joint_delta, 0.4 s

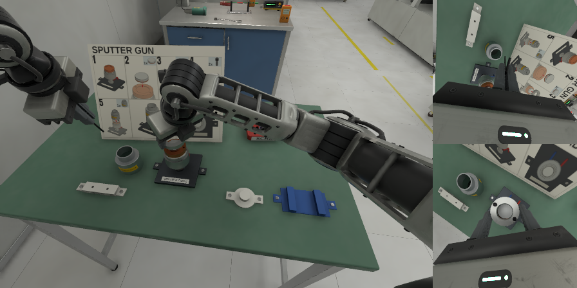R joints 60 14 -63 98 -135 92 40, 488 17 142, 37 19 -91, 48 -88 1, 59. L joints 87 48 -79 106 -107 85 140, 510 191 220, 37 -3 -93, 92 -12 37, 3. Torso joints 476. Base. Head -12 47. Camera 118 -16 499, 67 -14 -73, -21 -98 0

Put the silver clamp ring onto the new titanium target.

R494502497500495491500490 L500500500500500500500497 B500500500
